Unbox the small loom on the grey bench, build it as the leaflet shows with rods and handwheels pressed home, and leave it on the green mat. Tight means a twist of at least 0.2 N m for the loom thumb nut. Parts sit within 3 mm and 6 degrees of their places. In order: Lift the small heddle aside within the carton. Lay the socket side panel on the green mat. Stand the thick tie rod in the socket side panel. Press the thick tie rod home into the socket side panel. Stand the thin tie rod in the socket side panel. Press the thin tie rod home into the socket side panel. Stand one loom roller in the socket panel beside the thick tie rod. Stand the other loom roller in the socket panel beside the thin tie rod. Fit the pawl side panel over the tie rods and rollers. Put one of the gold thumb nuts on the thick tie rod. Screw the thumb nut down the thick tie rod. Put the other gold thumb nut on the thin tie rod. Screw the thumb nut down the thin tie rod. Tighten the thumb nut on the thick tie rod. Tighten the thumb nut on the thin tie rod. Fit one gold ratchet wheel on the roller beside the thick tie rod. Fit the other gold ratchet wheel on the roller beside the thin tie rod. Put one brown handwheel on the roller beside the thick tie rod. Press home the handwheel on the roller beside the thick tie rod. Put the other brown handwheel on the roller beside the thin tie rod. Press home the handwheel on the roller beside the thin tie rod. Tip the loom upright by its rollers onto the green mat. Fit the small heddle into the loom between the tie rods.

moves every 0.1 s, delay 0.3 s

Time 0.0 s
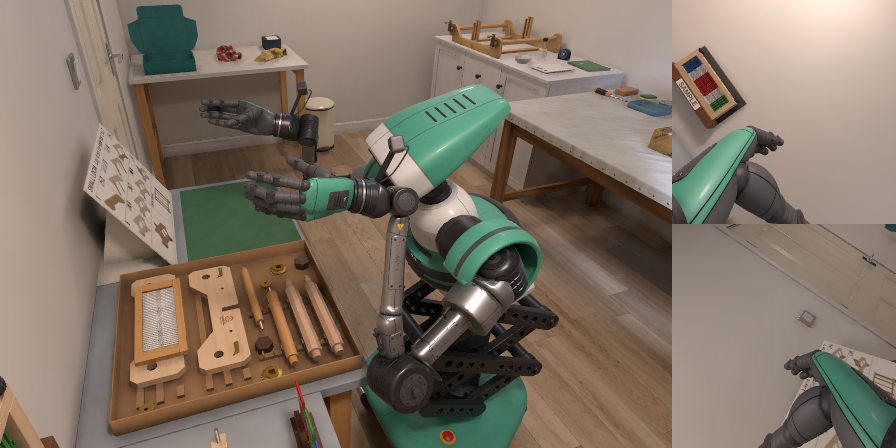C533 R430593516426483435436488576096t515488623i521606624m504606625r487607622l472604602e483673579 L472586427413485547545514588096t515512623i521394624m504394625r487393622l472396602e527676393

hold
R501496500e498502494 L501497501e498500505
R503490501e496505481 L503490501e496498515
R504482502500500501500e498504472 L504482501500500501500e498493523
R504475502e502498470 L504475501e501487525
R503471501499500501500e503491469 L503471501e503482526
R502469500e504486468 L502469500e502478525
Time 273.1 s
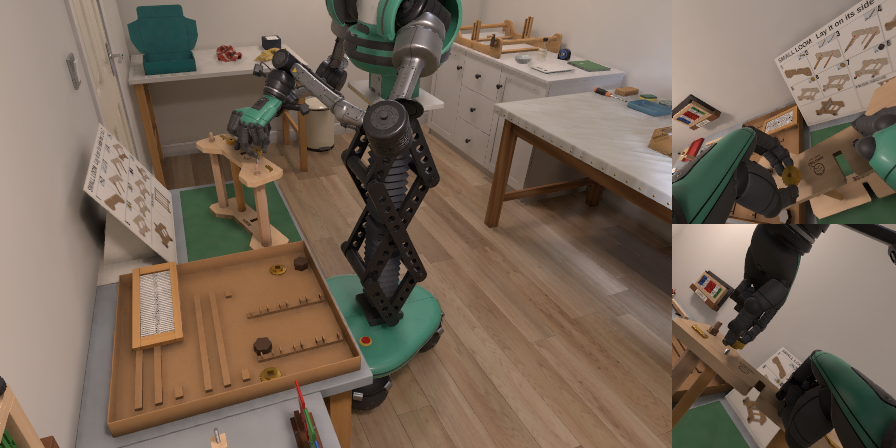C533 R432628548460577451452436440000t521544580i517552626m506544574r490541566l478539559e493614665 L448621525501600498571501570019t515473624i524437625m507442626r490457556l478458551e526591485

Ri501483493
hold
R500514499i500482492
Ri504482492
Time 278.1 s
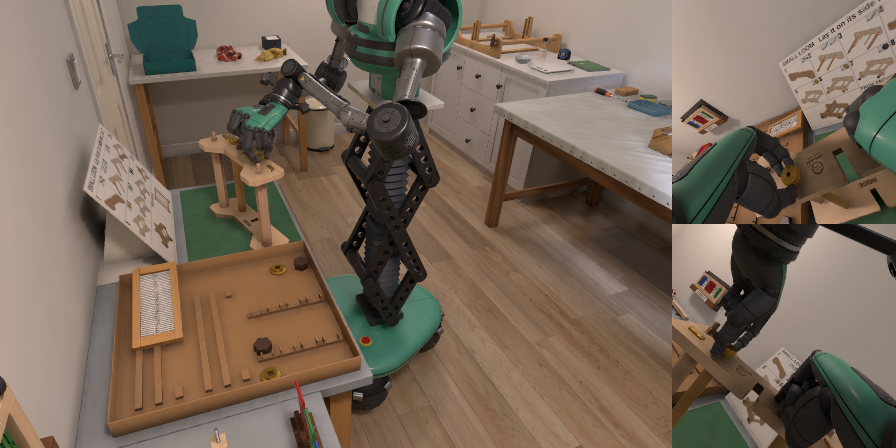C533 R432627548460577451452436439000t521544580i517547624m506544574r490541566l478539559e493614665 L449625525494599490571511570018t514473624i524437625m506442625r490457556l478458551e528593485

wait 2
Lt501491498i499506499m500503499
Lt500497500i500502500m500501500
Lt500501500i500499500m500499500
Lt500501500m500499500
Lt500501500i500498500m500498500
Ri501492497 Lt500502500i500497500m500497500
Lt500504500i500495500m500494500r500501501l500500501
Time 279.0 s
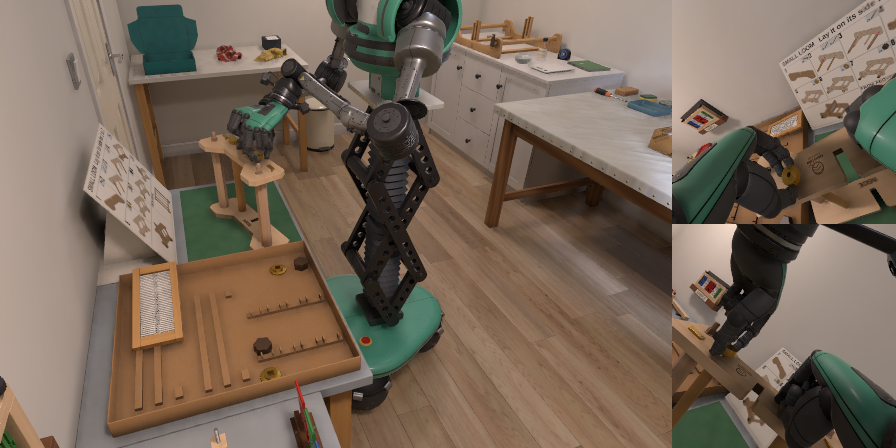C533 R432627548460577451452437439000t521544580i517547624m506543574r490541566l478539559e493614665 L449624525495599490571511570021t514474624i524436625m506441625r490457556l478458551e528593485

Lt501504500m500491500r500502504l500501504
Ri501492496 Lt501501500l500501503
Lt501499500r500501506l501502505
Ri501493497 Ll501500503
Ri501492496 L498500500503500498500r500500504l500500503
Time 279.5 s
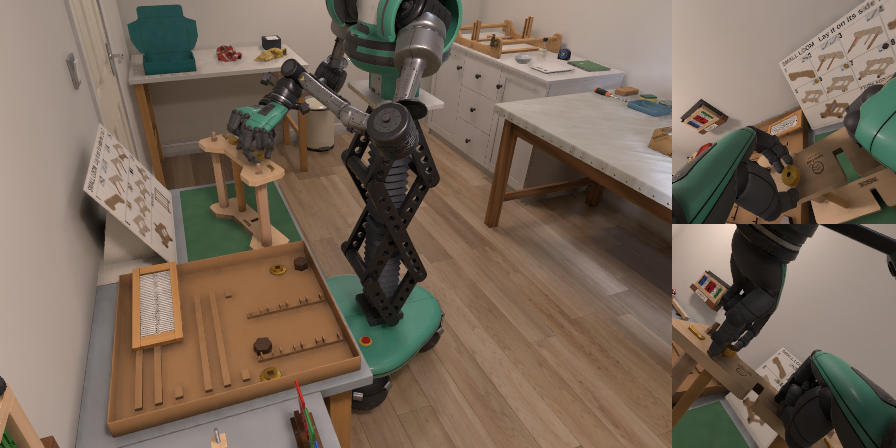C533 R432627548460577451452437439000t521544580i517548624m506544574r490541566l478539559e493614665 L449624525495599490571511570031t514478624i524431625m506433625r490459558l478459553e528593485

Ri501492496 L498499500505500496500t500499500r500500502l500500502
Ri501492496 L497499500506501495500r500500502
Ri501493497 L497498500505501496500
L498499500504501497500r500501501l501500501
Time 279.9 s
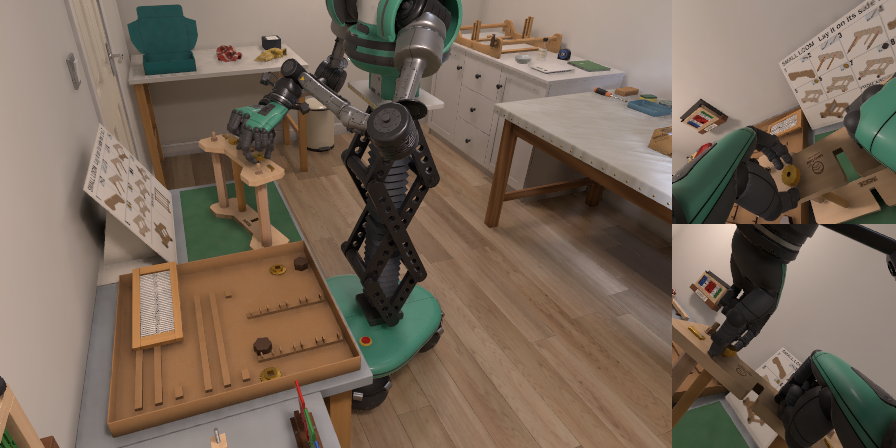C533 R432627548460577451452437439000t521544580i517547624m506543574r490541566l478539559e493614665 L449624525496600492571508570031t515477624i524431625m506431626r490459564l478460557e528593485

Ri500494497 Lr500501501
Ri500495497
L498500499l500501501
Ri500496498
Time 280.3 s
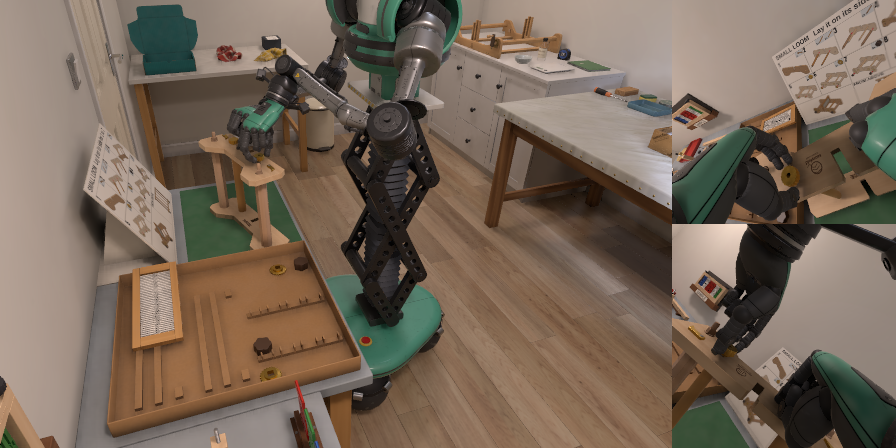C533 R432627548460577451452437439000t521544580i517547624m506544574r490541566l478539559e493614665 L449624525501600499572500569031t515476624i524431625m506431626r490460565l479460559e528592485

L498501499
Ri499497498 L499502498
Ri499497498 L499503498
Ri499498498 L499503499
Ri499498499 L498503499
Ri498499499 L498503499
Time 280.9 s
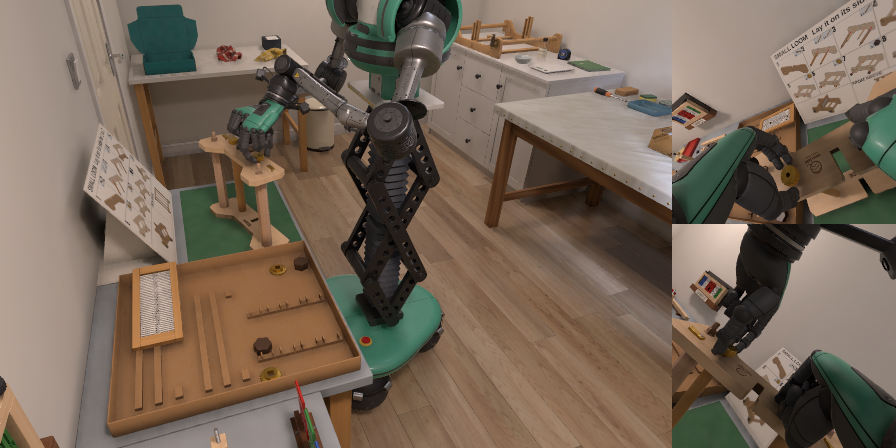C533 R432627548460577451452437439000t521544580i517548624m506544574r490541566l478539559e493614665 L449624525501600499572500569031t515476624i524431625m506431626r490460566l478461560e528592485

L498503499
Ri498499499 L499503499
R498513500 L499503499
L499503499
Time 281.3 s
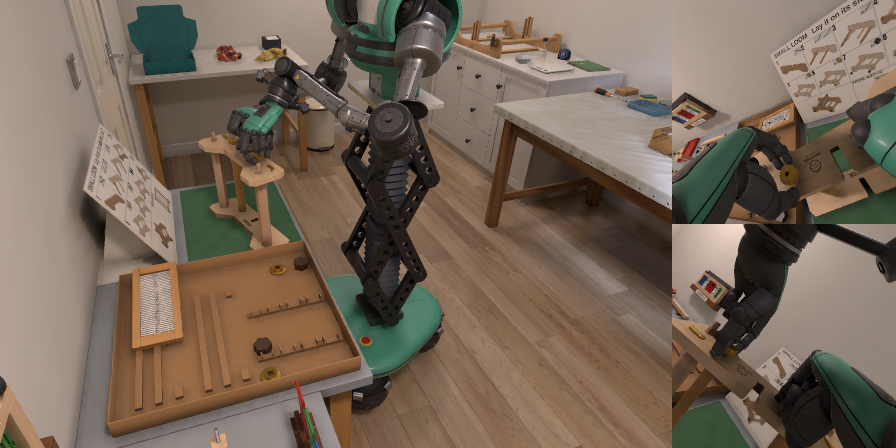C533 R432627548460577451452437439000t521544580i517549625m506544574r490541566l478539559e493614665 L449625525501600499572500569031t515476624i524431625m506431626r490460566l478461560e528593485

L498500499
Ri498498499
L498501499
hold
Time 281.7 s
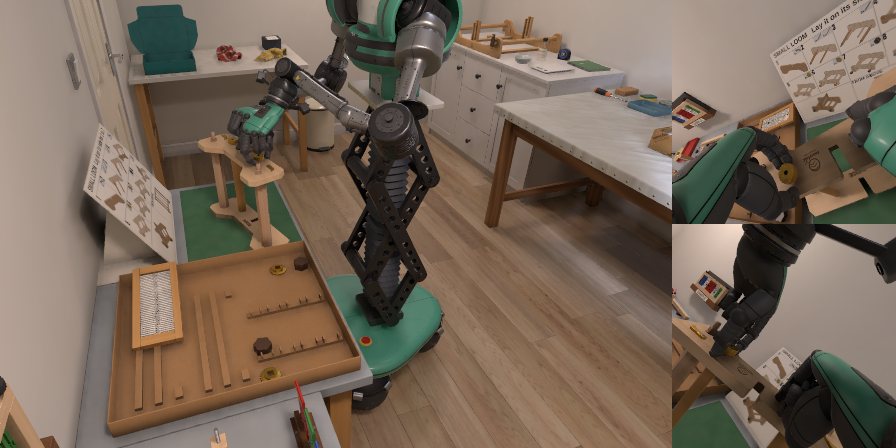C533 R433627548460577451452437439000t521544580i517550625m506544574r490541566l478539559e493614665 L449625525501600499572500569030t515476624i524430625m506431626r490460566l478461560e529593485

hold
hold
Ri499496498 L498500499499501500500t500496500i500505500m501505500
R499513500i499496498 L498500498499504499500
